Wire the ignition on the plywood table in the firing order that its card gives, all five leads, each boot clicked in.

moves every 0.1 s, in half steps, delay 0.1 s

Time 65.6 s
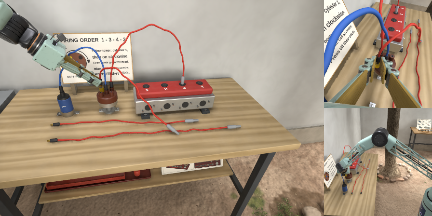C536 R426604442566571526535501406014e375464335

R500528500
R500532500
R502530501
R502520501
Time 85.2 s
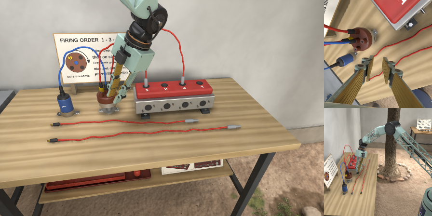C536 R450605412456590506566537435029e444463319

R426524456472522520503
R421522456472524520500
R417524455470524519504
R412524455470524519500
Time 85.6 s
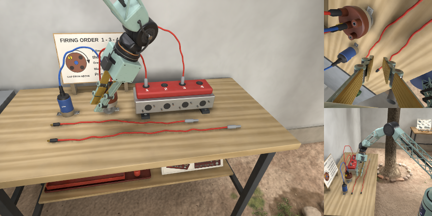C536 R434610402446584498549529418033e442464321

R408524454472522517500
R403524453472524517500
R402524452471524514500
R403528453471524514500
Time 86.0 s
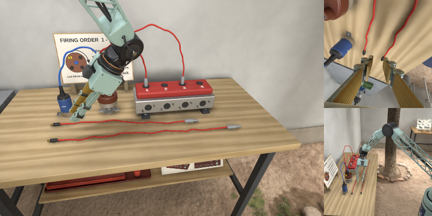C536 R414615392436577492530515406033e436464324

R410526455472524512500
R430526464477520509500
R452522474484514506500
R477514487491508503500
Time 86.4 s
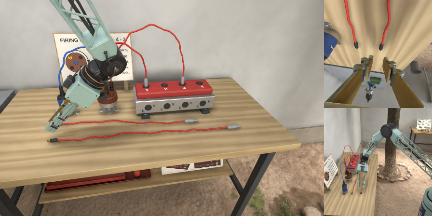C536 R398621384431572490514500401033e432465326

hold
R500500500
R500502500
hold
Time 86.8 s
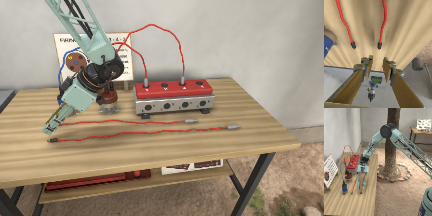C536 R398621384430571490513500401033e432466327

hold
R500520500
R500540500502498501500
R500554500
R500550500
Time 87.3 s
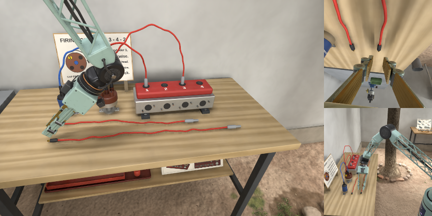C536 R398627384430571490515500401033e433472329

R500542500500500500500
R500532500
R500518500
hold
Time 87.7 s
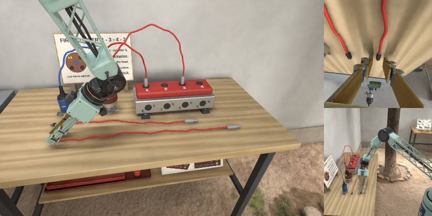C536 R398635384430570489515500401033e434477332

hold
R500498500501500498467
hold
R500500500500500500500
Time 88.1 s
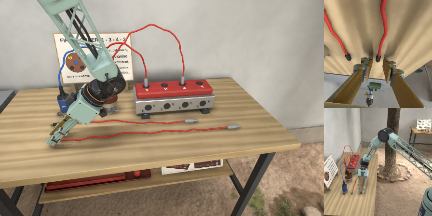C536 R398635384430571490515500401031e434477332

hold
hold
hold
hold
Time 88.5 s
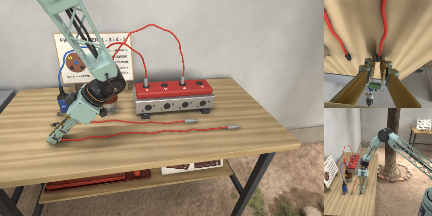C536 R398635384430571490515500401014e434477332

hold
R500478500
R502460501503500499500
R508458503511492495500
R512472508517484492500
R517484511521480490500
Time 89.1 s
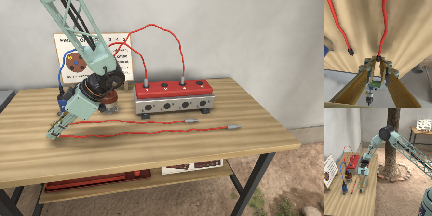C536 R399628385432573491518505402014e433469328

R519488515527480489500
R520490516529480486500
R523490516530480484500
R525488517528480483500
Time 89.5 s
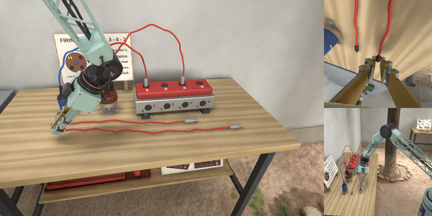C536 R403626388438579496534522408014e431463325

R525488517528480483500
R524488519528480483500
R525486520530480484500
R525486520528480483500
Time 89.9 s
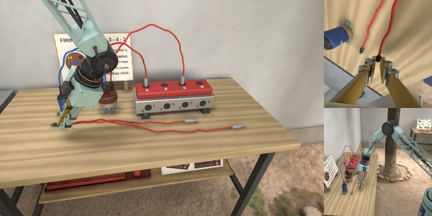C536 R408623392447585505550536421014e429456321

R526484523528480483500
R526484523530480481500
R529482522530482481500
R529480522530482481500
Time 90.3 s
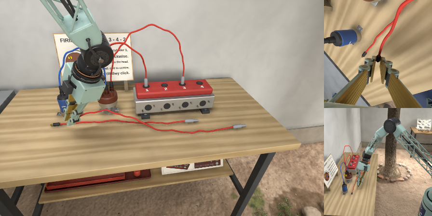C536 R414620396456588516566544439014e427449317

R529480522528482483500
R529478525527482482500
R531474526528482480500
R532474524528482480500
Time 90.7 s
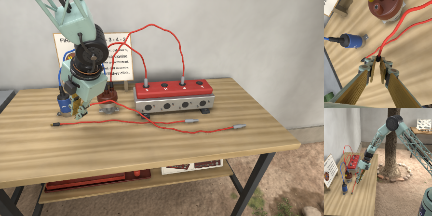C536 R421615402464588530580546461014e427444312

R534474525528482480500
R534472528528480480500
R534472528528480480500
R536472529528482480500
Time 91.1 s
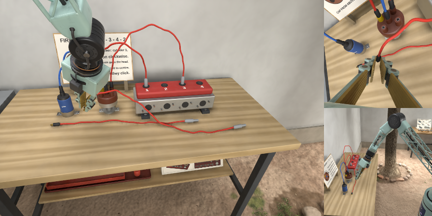C536 R428609408471586543590539482014e428440309

R539468532528482480500
R540468534527480478500
R540470534526480476500
R540472534526482476500
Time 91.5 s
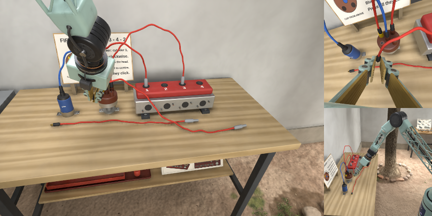C536 R435604414476581553596528500014e430438306

R540474534525482478500
R538478533523480477500
R535482534523480477500
R530490535520482477500
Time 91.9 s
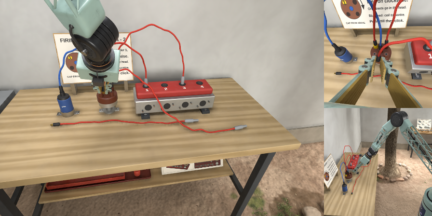C536 R443599420480575562598511518014e433439305

R521500536517484482500
R508514534510492490500
R500524529
R495518518
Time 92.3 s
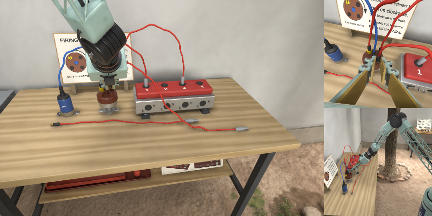C536 R446600428481572567596499528014e434444309

hold
hold
hold
R500502500
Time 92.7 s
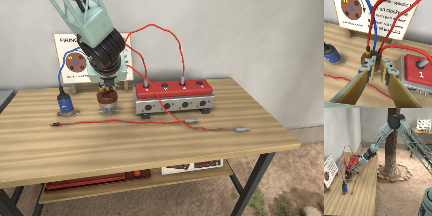C536 R446601429482571568596499527014e434444310

hold
hold
hold
R500512500
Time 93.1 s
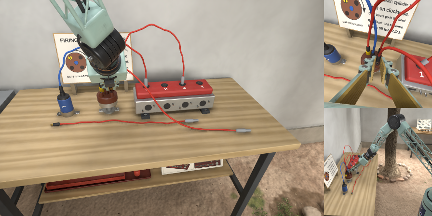C536 R446601429482571568596499527014e434445310

R500522500501498498500
R500530500503498499500
R500528500
R500530500
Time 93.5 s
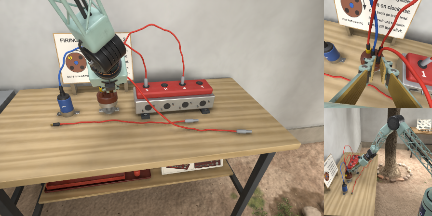C536 R446606429481570569596498528014e436448312

R500532500
R500530500
R500520500
R499508502
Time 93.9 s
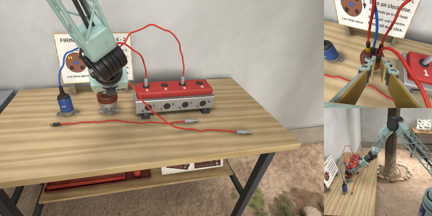C536 R446608429481568571596498528014e437450313

R499498502
R499496502
hold
hold
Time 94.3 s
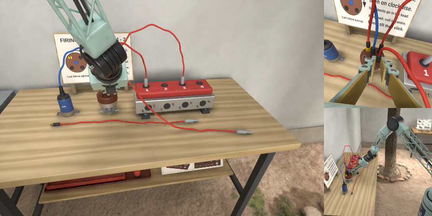C536 R446608429482571568596498528014e435449313

R500498500500500500510
R500498500
R500498500503502499500
hold
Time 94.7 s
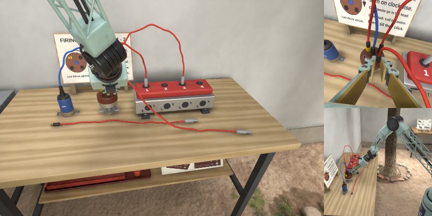C536 R446607429482571568596498528023e435448313

hold
hold
R505480482
R513462460500498500500
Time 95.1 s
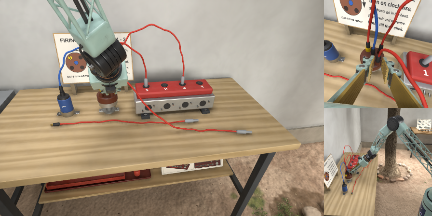C536 R446606428481571568596498528024e435447312

R534456443496490492500
R553474437491480484500
R571488439487474479500
R582494440485472475503
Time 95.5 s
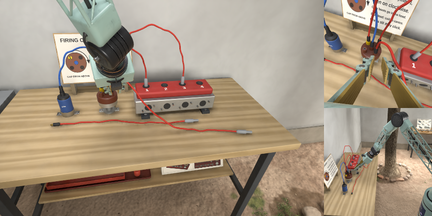C536 R459599414482576562590489541024e440439302

R593500445482474473500
R598502446481476470504
R605504453481478470500
R606506459480480469500
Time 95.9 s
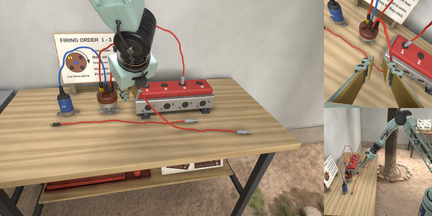C536 R476599405487585552580478556028e447438296

R610508464480482469500
R608508470481484468504
R609510475481484468500
R607510481481486468500
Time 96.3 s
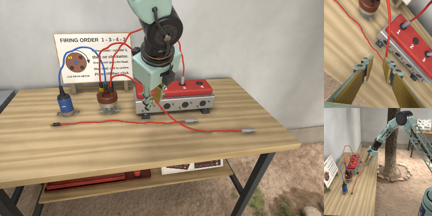C536 R499601398498592540565471570032e453440295

R611512486479486466500
R614514489479486466503
R617516495479488466500
R616518500479488466500
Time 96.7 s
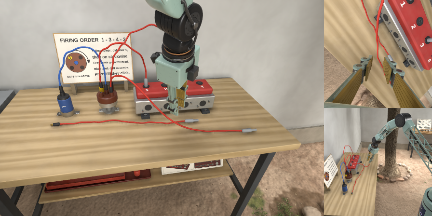C536 R522603395513595527551470581035e458447299

R616520504479486464500
R615524506477486463500
R613524512477488463500
R614526515479488464500
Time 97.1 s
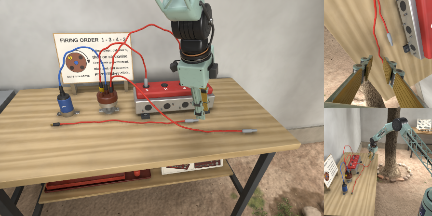C536 R546608396530594515535474590035e463460306

R611528515477488463500
R605528516477488463500
R599530519477486463500
R594530518477486463500
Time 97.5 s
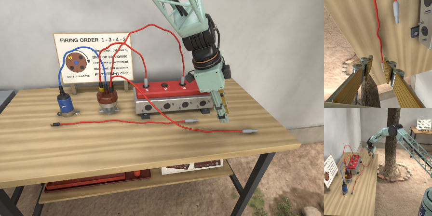C536 R568614399548588504521484597035e468478314

R584528519477486463500
R574528519477486463500
R559526516482488466500
R545524512485490473500
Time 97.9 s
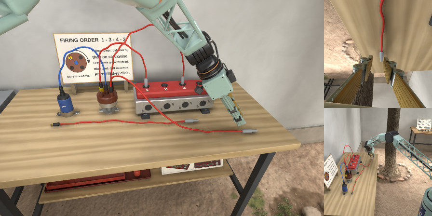C536 R584620403566575496509498600035e470496321

R527514506491494482500
R509506504498498489500
R501500503
hold
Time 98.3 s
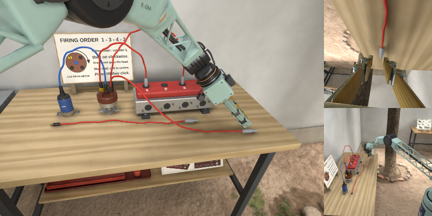C536 R586621403570571495507500600035e470501323

hold
hold
R514514505501494496500
R527530506500488490500
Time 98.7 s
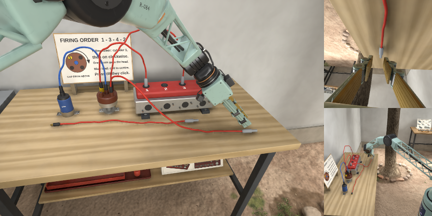C536 R587622404571570496505500600035e470502324

R530548506501486488500
R523554506501488488500
R515550506501492491500
R511540502
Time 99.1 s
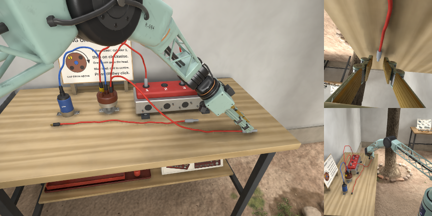C536 R592633405576565501498501600035e473510324

R504520501501498498500
hold
R500500500
R500500500500500500465
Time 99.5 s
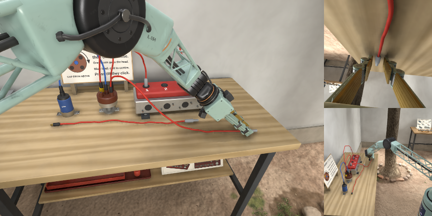C536 R593635405576564502497500600035e473512325

hold
R500500500
hold
hold
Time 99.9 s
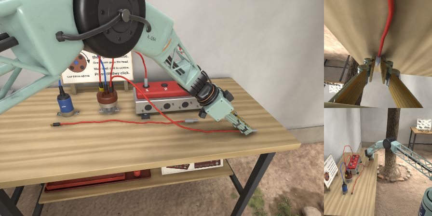C536 R593635405576565502497500600017e473512325

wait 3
R500478500
R499456502502500501500
R491450506512508508500
R485466511520516514500
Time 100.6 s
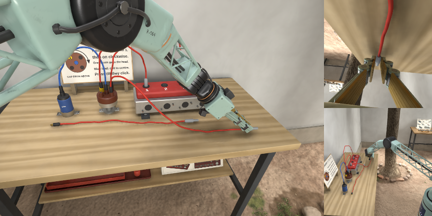C536 R592628406576565503499497600017e472506323

R483474518524518519500
R479474520527520521500
R477474523529520522500
R475474526527518524500
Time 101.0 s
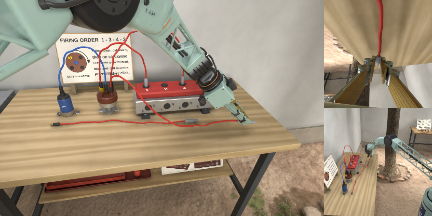C536 R589623409568573505513481597017e472501322

R472470527527518524500
R471468528528518526500
R470468530528518526500
R470468530527518528500
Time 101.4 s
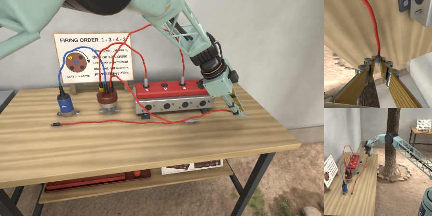C536 R583617415557581511531466589017e473495319

R470466530527518528500
R469464532527518528500
R469464532527518528500
R467464533525516527500
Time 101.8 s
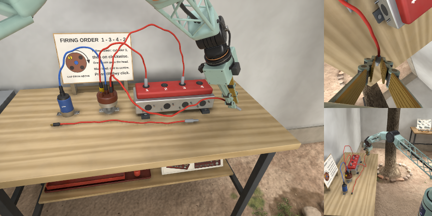C536 R576610422544587520550458576017e474491317

R467464533526516530500
R469466532526518530500
R469466532526518530500
R467466533526518530500
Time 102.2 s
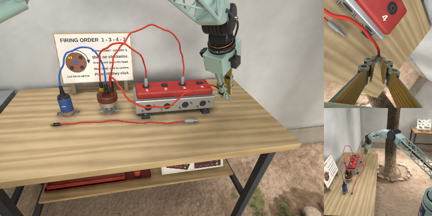C536 R569601429529590532569457558017e475488314

R466470535525518531500
R466470535525518531500
R468472536524516529500
R470474537524518529500
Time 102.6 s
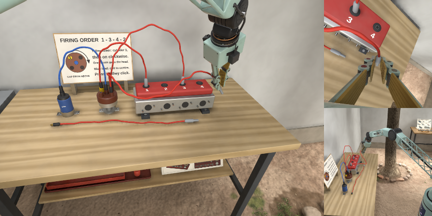C536 R562596436518589541583463542017e477486312

R470478537525518531500
R471482536525518531500
R474484535523518530500
R474488535523520530500
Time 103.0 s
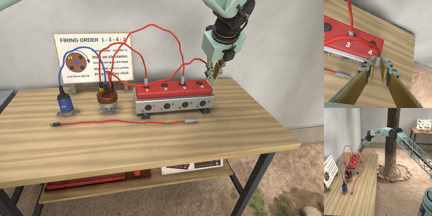C536 R556591443507584553594476525016e478486311

R475492534524520529500
R479496531524520529500
R481504531521518526500
R485512533516514523500
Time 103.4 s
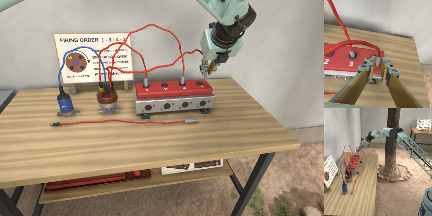C536 R551589450500576565600493507016e479487310

R489522534510508514500
R496528531
R498522521
hold
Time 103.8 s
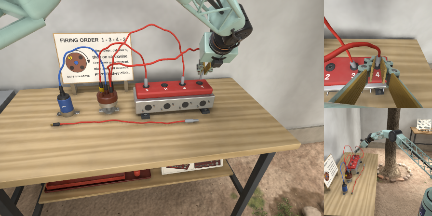C536 R549594457497573568600502502017e480495313

hold
hold
hold
hold
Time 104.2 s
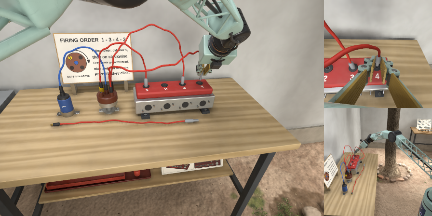C536 R549594457498572569600501502016e480494313

hold
hold
hold
R500510500
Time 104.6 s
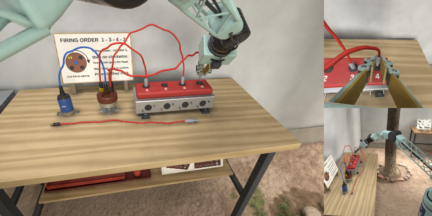C536 R549594457498572569600501502016e480494313

R498518499501502498500
R500524500
R500520500
R500520500
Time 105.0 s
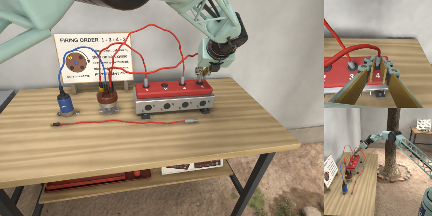C536 R549597457499571570600500501016e480495313

R498520499
R500512500
hold
hold
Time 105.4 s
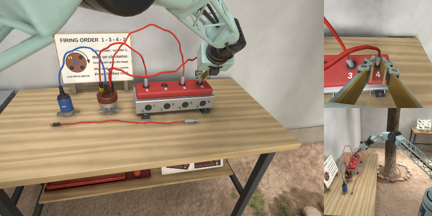C536 R549600457499571570600500501016e481496313

hold
hold
hold
R500512500
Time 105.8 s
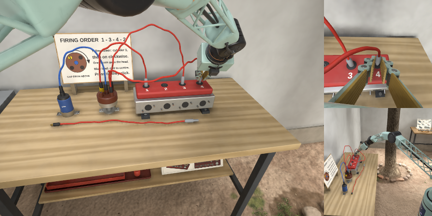C536 R549600457499571570600501501016e481496313

R500520500
R500526500
R500524500
R500530500
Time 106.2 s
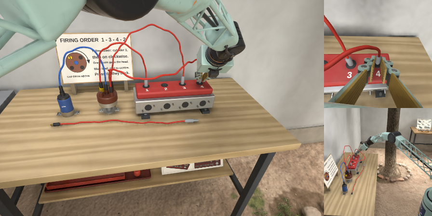C536 R549602457499571571600500501016e481497314

R499534502
R499526502
R499518502
R500508500
